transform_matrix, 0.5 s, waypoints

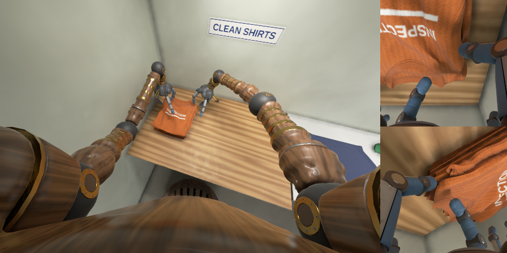R 811 2 903, -15 46 -88, -11 87 47, 37, tips 0 -29 179, 145 0 157, 0 28 179, -146 0 157. L 769 256 961, 1 0 -100, -53 85 0, 70, tips 0 45 179, 146 0 158, 0 -44 178, -146 0 157. Base. Head 5 60. Camera 106 7 1735, 49 4 -87, 9 -100 0
right matrix: -0.983 -0.106 -0.147 0.811 -0.163 0.874 0.457 0.002 0.080 0.474 -0.877 0.903; gripper: 0.037; thumb: 0.000 -0.029 0.179; index: 0.145 0.000 0.157; middle: 0.000 0.028 0.179; ring: -0.146 0.000 0.157
left matrix: -0.848 -0.530 0.006 0.769 -0.530 0.848 0.002 0.256 -0.006 -0.002 -1.000 0.961; gripper: 0.070; thumb: 0.000 0.045 0.179; index: 0.146 0.000 0.158; middle: 0.000 -0.044 0.178; ring: -0.146 0.000 0.157
base: 0.000 0.000 0.000
head: 0.086 1.047

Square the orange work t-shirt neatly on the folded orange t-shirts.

right matrix: -0.984 -0.106 -0.144 0.813 -0.161 0.876 0.455 0.010 0.077 0.471 -0.879 0.890; gripper: 0.038; index: 0.146 0.000 0.157; middle: 0.000 0.029 0.178
left matrix: -0.848 -0.530 0.006 0.769 -0.530 0.848 0.002 0.256 -0.006 -0.001 -1.000 0.961; middle: 0.000 -0.045 0.178; ring: -0.146 0.000 0.158
